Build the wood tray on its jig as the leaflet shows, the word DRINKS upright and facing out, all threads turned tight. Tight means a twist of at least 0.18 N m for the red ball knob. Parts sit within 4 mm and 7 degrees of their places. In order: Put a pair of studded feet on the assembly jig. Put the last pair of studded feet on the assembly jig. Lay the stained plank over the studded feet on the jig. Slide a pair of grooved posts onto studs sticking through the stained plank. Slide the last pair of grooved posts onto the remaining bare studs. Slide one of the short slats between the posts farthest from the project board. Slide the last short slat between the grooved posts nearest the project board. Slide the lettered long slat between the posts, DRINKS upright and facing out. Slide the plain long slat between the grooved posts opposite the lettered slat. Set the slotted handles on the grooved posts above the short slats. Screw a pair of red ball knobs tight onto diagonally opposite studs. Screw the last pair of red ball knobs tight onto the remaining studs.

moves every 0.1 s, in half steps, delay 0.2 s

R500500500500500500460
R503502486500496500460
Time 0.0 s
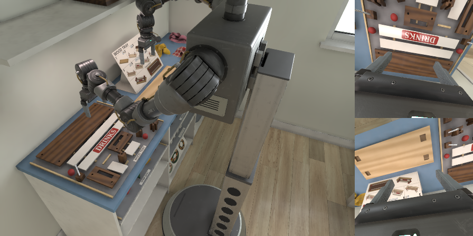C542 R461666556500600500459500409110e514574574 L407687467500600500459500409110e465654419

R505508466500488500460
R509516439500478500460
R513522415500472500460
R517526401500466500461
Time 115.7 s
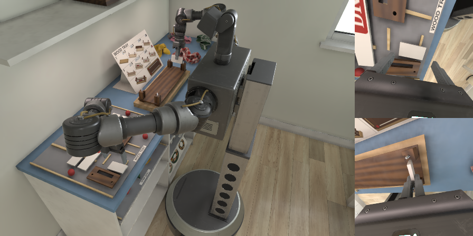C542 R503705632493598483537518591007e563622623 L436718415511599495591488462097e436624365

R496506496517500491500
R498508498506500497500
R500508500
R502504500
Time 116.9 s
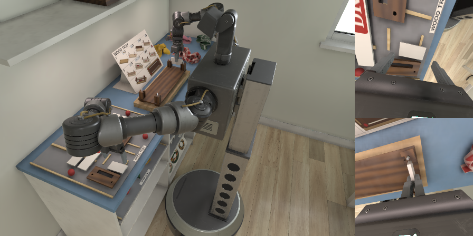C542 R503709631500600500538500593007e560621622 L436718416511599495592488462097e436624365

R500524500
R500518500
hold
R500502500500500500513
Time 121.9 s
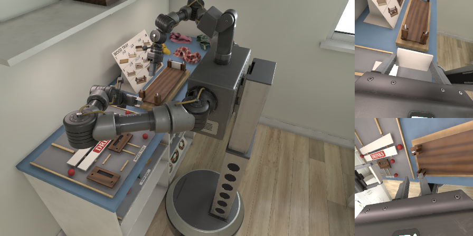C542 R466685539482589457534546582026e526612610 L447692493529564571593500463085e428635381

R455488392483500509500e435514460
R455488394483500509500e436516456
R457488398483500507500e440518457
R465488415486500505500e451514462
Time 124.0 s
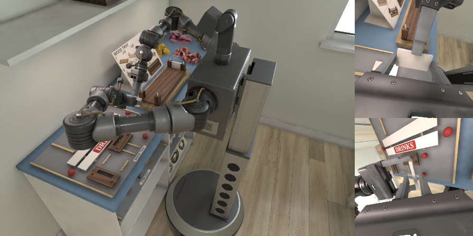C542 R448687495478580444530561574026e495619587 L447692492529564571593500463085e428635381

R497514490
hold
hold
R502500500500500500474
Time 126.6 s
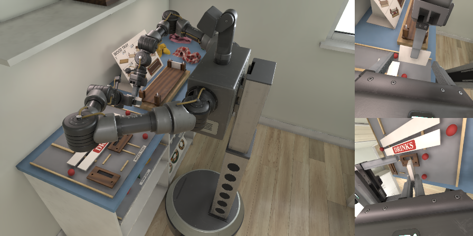C542 R447692492478580444530561574007e492622584 L445688488529564571593500463100e431632375

R524504568502500500500e544494552 L445542441467500513460
R532506589e559494563 L443552443465500513500
R538506596502500498500 L445552443465500513500
R540506596 L447552441465500515500
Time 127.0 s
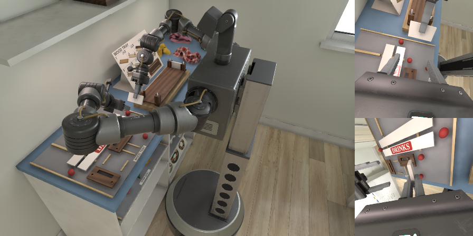C542 R450692500477580444530560574007e497622591 L435688472524576560593500463063e434625369

R538504596502500498500 L445550441465500515500
R538508596502500498500 L443552441465500515500
R538514594504500498500e574502549 L443552441465500515500
R533520585e565504538 L445550443465500515500
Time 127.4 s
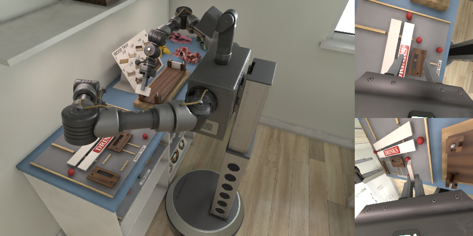C542 R457693517478580445530559575007e512623605 L425697461517589543593500463052e432621374

R521530558 L443550441465500515500
R510536525 L447548445465500515500
R501526506 L461548458471500513500
L476544474477500510500
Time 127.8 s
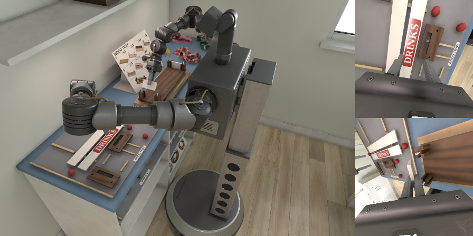C542 R464697537478581446531558575007e526625613 L412709448507598517593500463052e430620382

R500500500502500500500 L491528487485500507500
hold
hold
hold
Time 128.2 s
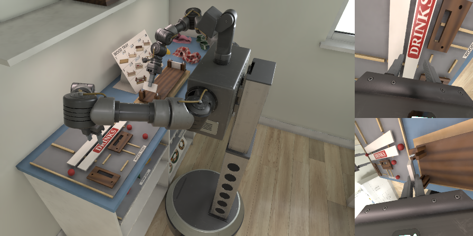C542 R464701538478582447531558576007e526627614 L406717441501600501593500463052e428622390

hold
hold
hold
hold
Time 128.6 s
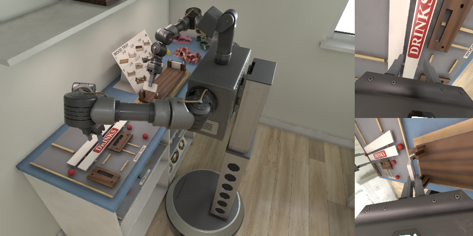C542 R465701538478582447531557576007e525626613 L407717441500600500593500463052e427622390

hold
R500504500503500508500
R500510500507500517500
R502514500505500512500
R502514500
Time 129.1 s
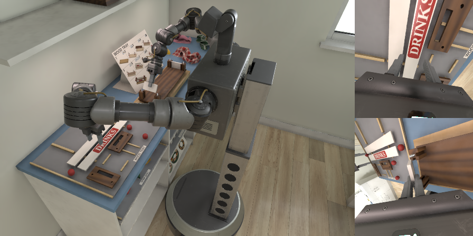C542 R464701538477582448530557577007e526627614 L407717441500600500593500463052e427622390

R500510502
R500506502
R504504500
R506504499498500498500
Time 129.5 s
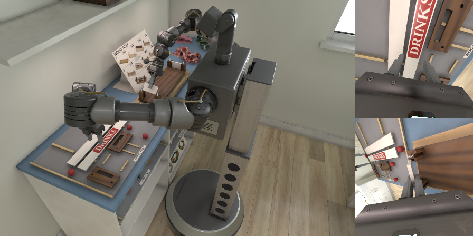C542 R465704538472582449526557578007e527629614 L407717441500600500593500463052e427622390

R504504498497500494500
R500504500495500490500
R498506502497500490500
R498506502501500492500
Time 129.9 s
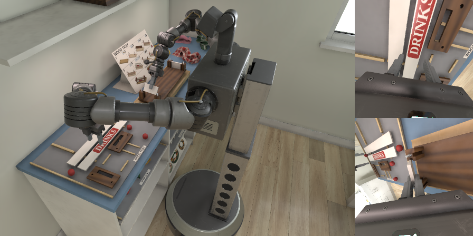C542 R465705538474582448528558577007e527630615 L407717441500600500593500463052e427622390

R498502500511500491500 L500500500
R498500498523500488500
R496498496531500487500
R497500494533500487500e433444444
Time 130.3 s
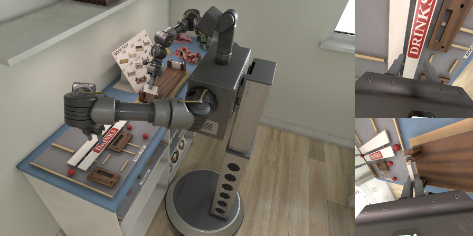C542 R465705538480585451532553579007e524628613 L407717441500600500593500463052e427622390

R497500494533500487500
R499500494531500487500
R499504494531500489500
R499506494531500489500
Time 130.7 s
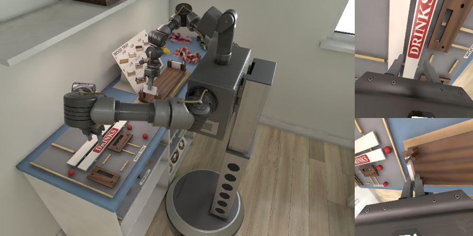C542 R464705537489595472536530588007e510618602 L406717441500600500593500463052e427622390

R499506494531500487500
R497504494529500488500
R499506494519500492500
R500510496
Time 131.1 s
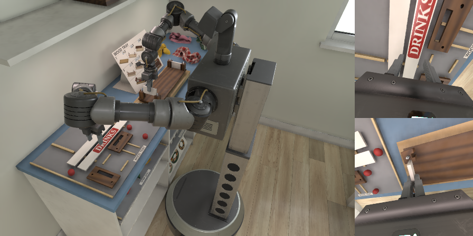C542 R464706535498600494538506592007e498612587 L406717441500600500593500463052e427622390

R502508500
R502504502500498500500
hold
hold
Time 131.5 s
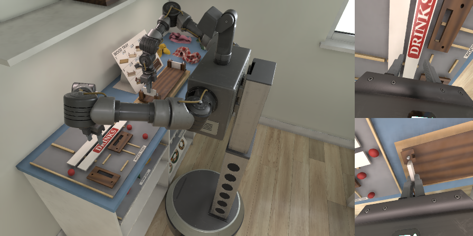C542 R463708535500600500538500593007e493611581 L406717441500600500593500463052e427622390

hold
hold
hold
R500512500
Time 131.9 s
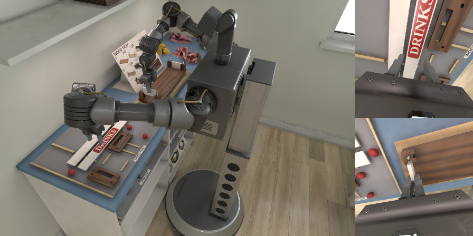C542 R463708535500600500537500593007e493611581 L406717441500600500593500463052e427622390

R500526500
R498532498
R498530500
R500524500
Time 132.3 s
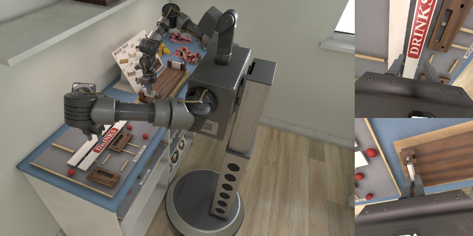C542 R463711535500600500537500593007e492613581 L407717441500600500593500463052e427622390

R502518500
hold
R500502500500500500513
hold
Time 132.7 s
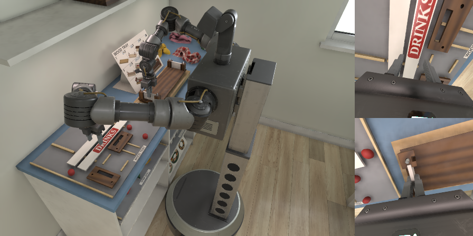C542 R463716535500600500537500593007e491617580 L406717441500600500593500463052e427622390

hold
hold
hold
hold
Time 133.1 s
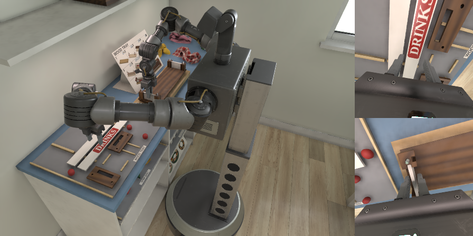C542 R463716535500600500537500593020e491617580 L406717441500600500593500463052e427622390

R502482500 L502522500e498506504
R502460500 L502542500500498500500
R500440500e516450499 L502558500
R500430500 L500560498
R500438500 L500548498
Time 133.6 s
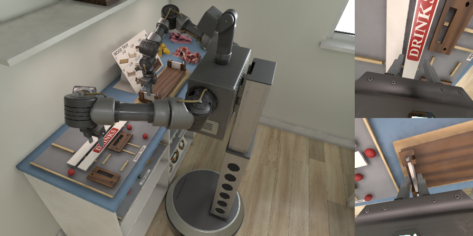C542 R463711535500600500537500593020e492614581 L407723442500600500593500464052e427623391

R500452500 L500534500
R500474500500500500500 L502518502
hold
hold
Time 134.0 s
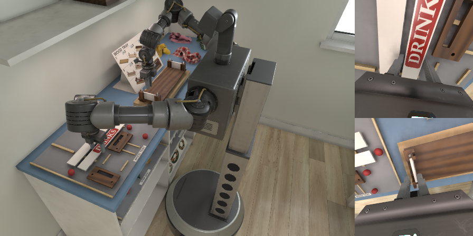C542 R463699535500600500537500593020e496605580 L407732441500600500593500464052e426630393

L500498500500500500460
L500498500500500500460
L500500500500500500460
L500500500500500500490
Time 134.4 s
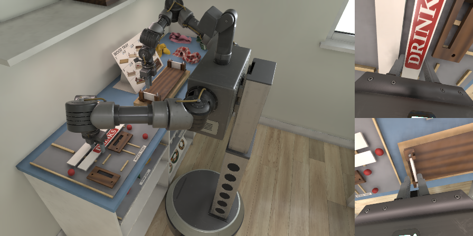C542 R463698535500600500537500593020e496604580 L407732441500600500593500464048e426631393

L500500500500500500490
L500498500500500500490
hold
hold
L500500500
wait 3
R500480500496496500506 L502478502
R498464498492492499500 L505456510504504502500
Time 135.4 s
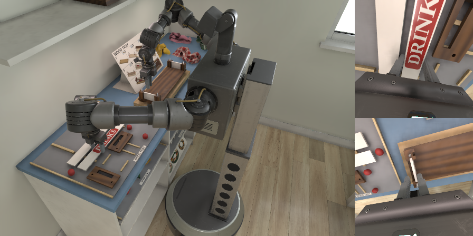C542 R463699535500600500537500593020e496604580 L407732441500600500593500464047e426631393

R494462495486486501500 L517444536509510509500
R491472493480478500500 L529446559515518515500
R489480493476474500500 L536454573519522518500
R487484493474474500500 L537460580520524520500
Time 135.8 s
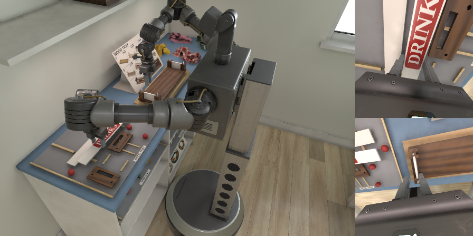C542 R462692534500600493530507595026e499602583 L409724446496600504591506460047e426627391

R489486493474474500500 L539464582520524520500e501482516
R489484493474474500500 L539464582520524520500e498484518
R491484493476474500500 L539462580522524520500e500488524
R491484493476474500500 L541464582522524520500
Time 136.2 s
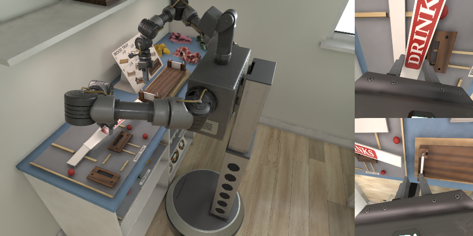C542 R460689532503597477514522597026e503604589 L416717460484597517582523448047e427622393

R489486491474474500500 L541464580520524520500
R489484493474476500500 L539462580520524520500
R491484493476476500500 L539462580520524520500
R491482493476474500500 L541462582520524520500
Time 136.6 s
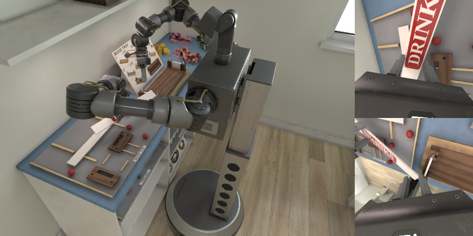C542 R458686531509592461496539592026e504607592 L424709477475590535568542440047e426620399

R491482493474474500500 L543462580520524520500
R491484493476476500500 L543462580522524520500e499504540
R493486493480478500500 L541462580522524520500e499508538
R496488496484482501500 L541462578520524520500e499512536
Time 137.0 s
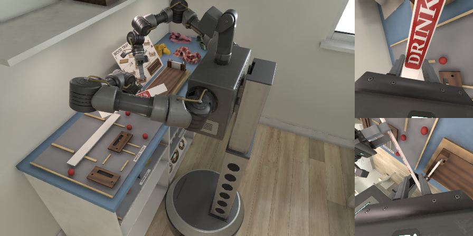C542 R455682529519582446478557579026e503609591 L433700496469578554547562437047e426620408

R498494498490490499500 L537468563517520516500e499514530
L528474549513516511500e500512524
L514484525507508507500
L505494508
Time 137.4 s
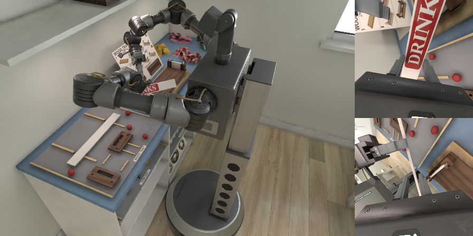C542 R454680529525576441470564570026e500610589 L441693511470567568528575440047e426622416

R500498498
hold
hold
hold
